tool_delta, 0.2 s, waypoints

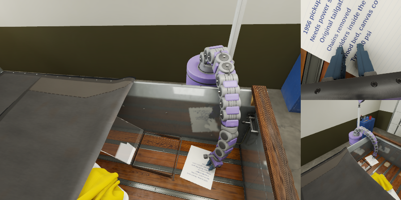R 285 1291 558, -30 95 -7, -23 0 97, 25. Base. Camera 1309, -8 71 70, 99 11 0

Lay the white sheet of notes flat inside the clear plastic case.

R498501506500500500497 B500500500
